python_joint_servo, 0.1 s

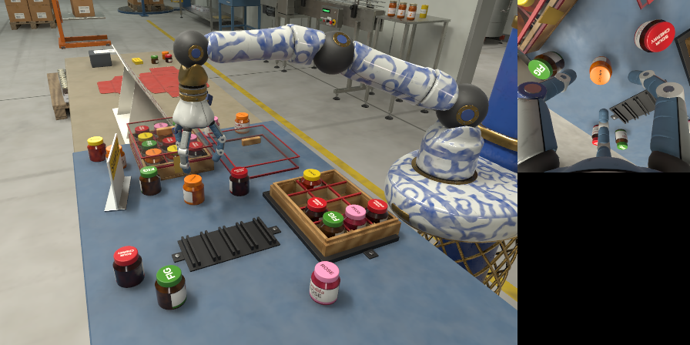R joints 36 67 59 40 -53 88 -114, 664 -212 123, 3 -2 -100, -36 93 -3, 84, tips 0 -53 147, 42 24 147, -42 24 147. Torso joints 514. Base. Camera 882 579 545, -38 -78 -49, -90 43 2
arm.servo_j([0.630, 1.162, 1.025, 0.693, -0.921, 1.540, -1.987])
arm.gripper.move(0.084)
arm.move_thumb(0.000, -0.053, 0.147)
arm.move_index(0.042, 0.024, 0.147)
arm.move_middle(-0.042, 0.024, 0.147)
torso.move(0.514)
base.move(0.000, 0.000, 0.000)

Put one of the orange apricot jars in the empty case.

arm.servo_j([0.635, 1.180, 1.013, 0.717, -0.930, 1.474, -1.959])
arm.gripper.move(0.082)
arm.move_thumb(0.000, -0.049, 0.147)
arm.move_middle(-0.042, 0.025, 0.147)
